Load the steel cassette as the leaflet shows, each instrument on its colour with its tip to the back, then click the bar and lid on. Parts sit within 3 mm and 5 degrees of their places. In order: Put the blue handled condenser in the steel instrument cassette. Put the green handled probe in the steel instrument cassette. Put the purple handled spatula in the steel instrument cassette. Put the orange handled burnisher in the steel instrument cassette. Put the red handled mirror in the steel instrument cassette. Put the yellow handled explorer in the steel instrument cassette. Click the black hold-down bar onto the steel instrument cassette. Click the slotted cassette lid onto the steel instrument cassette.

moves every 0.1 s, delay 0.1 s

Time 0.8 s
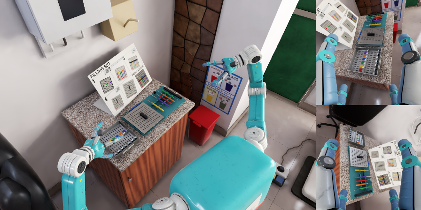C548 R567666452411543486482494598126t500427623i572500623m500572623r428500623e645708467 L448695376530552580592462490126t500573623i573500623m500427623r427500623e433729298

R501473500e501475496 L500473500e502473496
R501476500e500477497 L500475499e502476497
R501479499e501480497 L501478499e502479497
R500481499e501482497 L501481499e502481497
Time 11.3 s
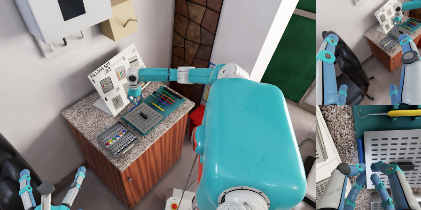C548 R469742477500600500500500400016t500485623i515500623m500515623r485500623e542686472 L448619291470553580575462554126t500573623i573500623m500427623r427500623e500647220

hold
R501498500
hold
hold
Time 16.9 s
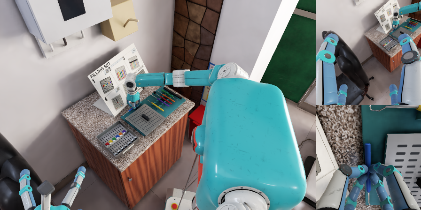C548 R465754480500600501503501400008t500489622i510500623m500511623r489500623e536687467 L448619291470553580575462554126t500573623i573500623m500427623r427500623e499647220

R500467494502494503500
R498465489505484508500e518499514
R499470485508473512500
R500476483510466512500
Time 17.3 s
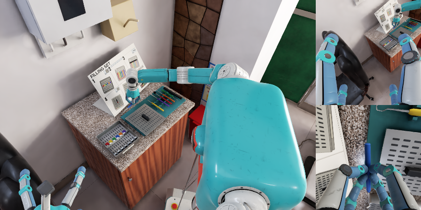C548 R464741476488599507525510404008t500489622i510500623m500511623r489500623e544686473 L448619291470553580575462554126t500573623i573500623m500427623r427500623e500647220

R499481482512462510500
R498485482514460508500
R498488482515460507500
R499490482516461506500
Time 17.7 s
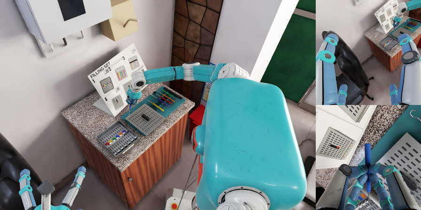C548 R463734468469594515570533437008t500489622i510500623m500511623r489500623e550684479 L448619291470553580575462554126t500573623i573500623m500427623r427500623e500647220

R498491482517461506500
R498492481519462506500
R498492480521463506500
R498493480522463505500
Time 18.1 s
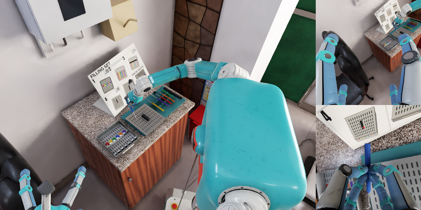C548 R462731460452585519586550496008t500489622i510500623m500510623r489500623e553680482 L448619291470553580575462554126t500573623i573500623m500427623r427500623e500647220

R498495480523464505500
R497496480524464504500
R497496480524465501500
R497497479524465498500
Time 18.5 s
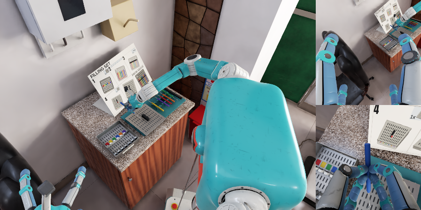C548 R460729451438576518570544557008t500489622i510500623m500510623r489500623e552677483 L448619291470553580575462554126t500573623i573500623m500427623r427500623e500647220

R497498478524465495500
R497499479524465492500
R496500480523465489500
R496500480521465486500
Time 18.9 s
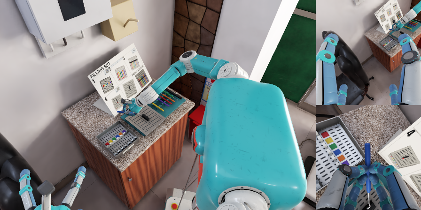C548 R458730442438578513532510594008t500489622i510500623m500510623r489500623e544671482 L448619291470553580575462554126t500573623i573500623m500427623r427500623e500647220

R496500479519464484500
R496501480518464484500
R496502481516463484500
R497503481515462485500
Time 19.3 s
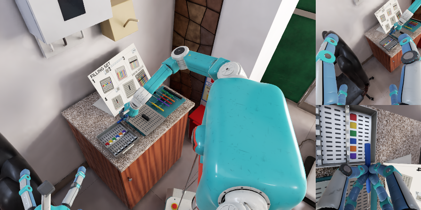C548 R457731433453588506478482596008t500489622i510500623m500510623r489500623e532662478 L448619291470553580575462554126t500573623i573500623m500427623r427500623e500647220

R497504481514461486500
R497506481513461486500
R496506482511460486500
R496508482510460485500
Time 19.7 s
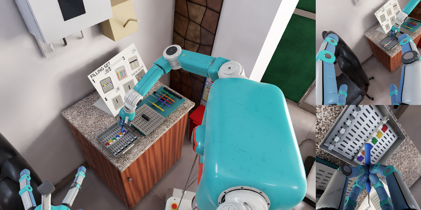C548 R455734425470596502426476563008t500489622i510500623m500510623r489500623e522657470 L448619291470553579575462554126t500573623i573500623m500427623r427500623e500647220

R496511481508460485500
R496516481505462484500
R496520483503467484500
R498522487502477488500
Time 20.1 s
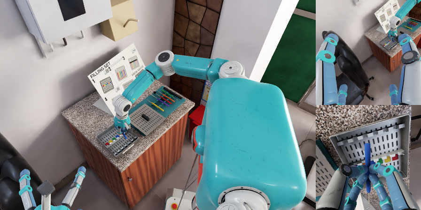C548 R454742417493600500401493513008t500489622i510500623m500510623r489500623e512660456 L448619291470553579575462554126t500573623i573500623m500427623r427500623e500647220

R500521492501487493500
R501513497
hold
hold
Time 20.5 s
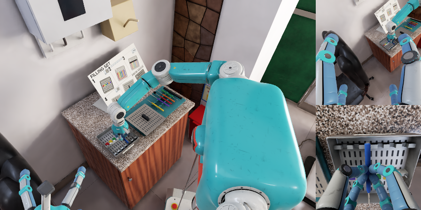C548 R454748415500600500400500502008t500489622i510500623m500510623r489500623e510664450 L448619291470553580575462554126t500573623i573500623m500427623r427500623e500647220

R501498500500500500500
hold
R501499500
R502505500498499502500
R503512499495499503500
R503513500494500504500
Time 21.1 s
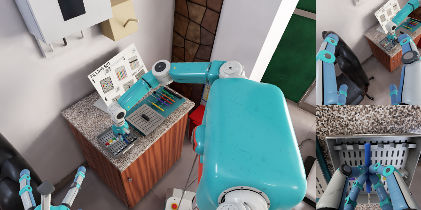C548 R454750415498600498400498501008t500489622i510500623m500510623r489500623e511666451 L448619291470553580575462554126t500573623i573500623m500427623r427500623e500647220

R502510500494500504500
R501509499495500503500
R501508499497500502500
R501504499
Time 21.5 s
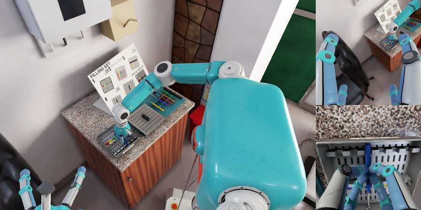C548 R454755415494599490400494501007t500490622i510500623m500510623r489500622e514670453 L448619291470553580575462554126t500573623i573500623m500427623r427500623e500647220

R501500500500500501500
hold
hold
R500499500504500496500
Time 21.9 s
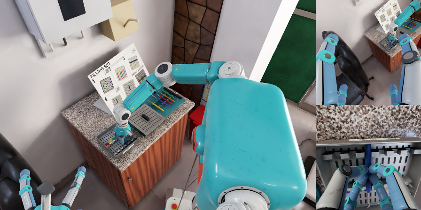C548 R454756415492599490400493501007t500490621i510500623m500510623r489500622e514670453 L448619291470553580575462554126t500573623i573500623m500427623r427500623e500647220

R499499499507500493500
R499499499505500495500
R501499499502500498500
R501499500
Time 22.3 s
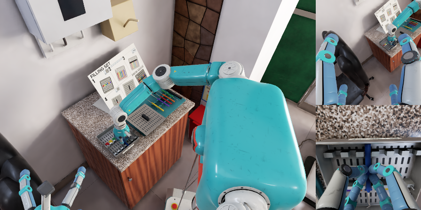C548 R454756415499600496400499501007t500490621i510500623m500510623r489500622e511670448 L448619290470553580575462554126t500573623i573500623m500427623r427500623e500647220

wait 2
Rt500510494i483500489m500483489r517500490
Rt500504498i494500497m500494497r506500497
Rt500499500i501500500m500501500r499500500
Rt500498500i502500500m500502500r498500500
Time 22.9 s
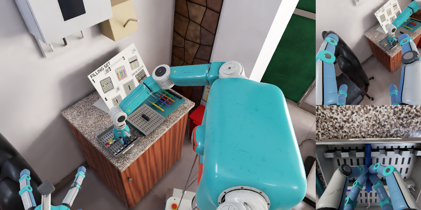C548 R454756415500600496400500501008t500490622i510500623m500510623r489500623e511670448 L448619291470553580575462554126t500573623i573500623m500427623r427500623e500647220

Rt500497500i503500500m500503500r497500500
hold
Rt500498500
Ri502500500
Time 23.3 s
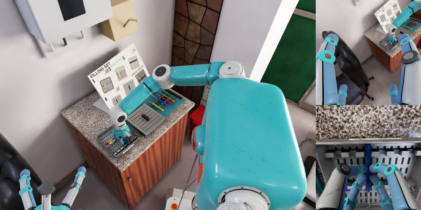C548 R454756415500600496400500501013t500487622i513500623m500513623r486500622e511670448 L448619291470553580575462554126t500573623i573500623m500427623r427500623e500647220

Rt500499500m500501500r499500500
hold
R501498500
R501493500i499500500
R501486502
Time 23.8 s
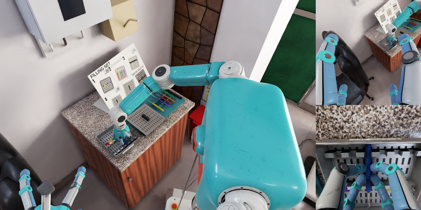C548 R454755415500600496400500501015t500486621i514500623m500514623r485500623e511669448 L448619291470553580575462554126t500573623i573500623m500427623r427500623e500647220

R505478508500501501500i501500500m500501500
R512473517500504502500t500499501i502500500m500502500r499500500
R521475531500512508500
R528479540499522515500t500498501
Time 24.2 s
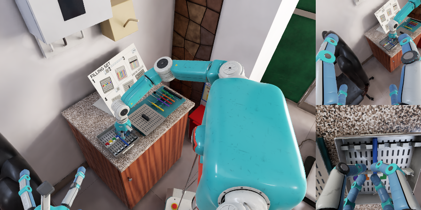C548 R459746422494600497401494509017t500485622i515500623m500515623r484500623e516661461 L448619291470553580575462554126t500573623i573500623m500427623r427500623e500647220

R530484541498530518500t500499501
R528488536496536518500
R526491533494538517500
R525493533493538517500
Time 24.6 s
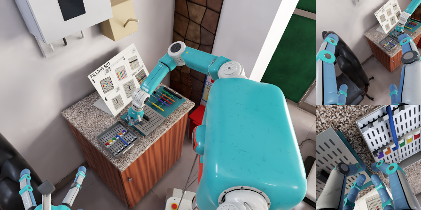C548 R470740439467595502422472555019t500484623i516500623m500516623r484500623e535657481 L448619291470553580575462554126t500573623i573500623m500427623r427500623e500647220

R525495533492538518500
R525495533491538518500
R525495534490538518500
R525496535490538517500
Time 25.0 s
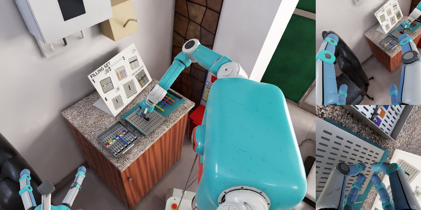C548 R480738453448584514472467590019t500484623i516500623m500516623r484500623e555660490 L448619291470553580575462554126t500573623i573500623m500427623r427500623e500647220

R525497536488539512500
R524497537485539507500
R524497536482538502500
R523498535481538498500
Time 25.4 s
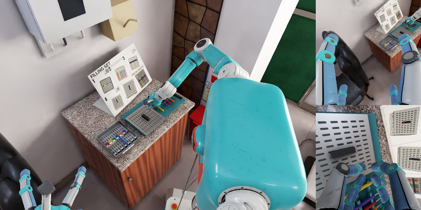C548 R491737469451583526529488595019t500484623i516500623m500516623r484500623e569659494 L448619291470553580575462554126t500573623i573500623m500427623r427500623e500647220

R522498535481538495500
R522498534481537494500
R522499534481537493500
R522500534482538492500
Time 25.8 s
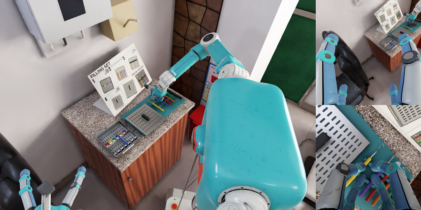C548 R501738484472594522575507565019t500484623i516500623m500516623r484500623e575652495 L448619291470553580575462554126t500573623i573500623m500427623r427500623e500647220

R523500535484538492500
R524501537485537491500e504489501
R526504540485532489500
R525506540486525490500
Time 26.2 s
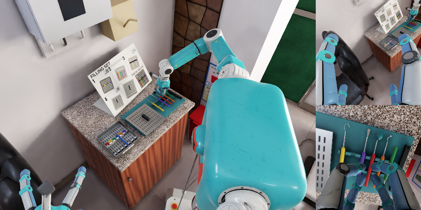C548 R511739500494600508599505516019t500484623i516500623m500516623r484500623e577648496 L448619291470553580575462554126t500573623i573500623m500427623r427500623e500647220

R521509530491515493500
R515509519496506497500
R508506509
R502501503500500500500
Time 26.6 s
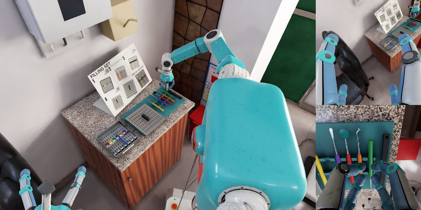C548 R518743509501600499600499502019t500484623i516500623m500516623r484500623e578650496 L448619291470553580575462554126t500573623i573500623m500427623r427500623e500647220

hold
hold
hold
R501508500
R501518500
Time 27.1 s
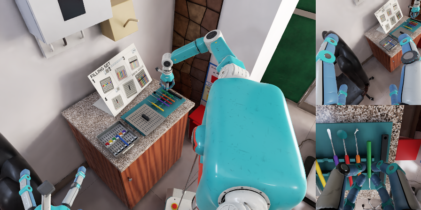C548 R518743509501600499600499502019t500484623i516500623m500516623r484500623e577651496 L448619291470553580575462554126t500573623i573500623m500427623r427500623e500647220

R502522500
R501519501
R501515500
R501512499
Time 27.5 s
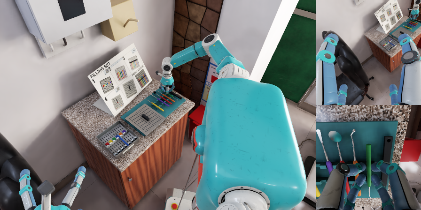C548 R518752509501600499600499502019t500484623i516500623m500516623r484500623e575657495 L448619291470553580575462554126t500573623i573500623m500427623r427500623e500647220

R501507500
hold
Rr500500501
hold
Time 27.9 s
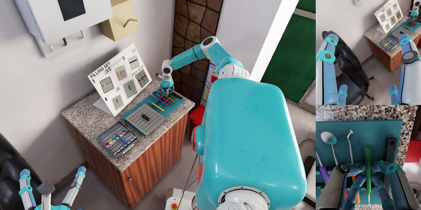C548 R518755509501600499600499502019t500484623i516500623m500516623r484500623e575659494 L448619291470553580575462554126t500573623i573500623m500427623r427500623e500647220

hold
Rt500504500i497500501m500497501r504500500
R500498500t500505500i496500501m500496501r506500500
Rt500503500i498500500
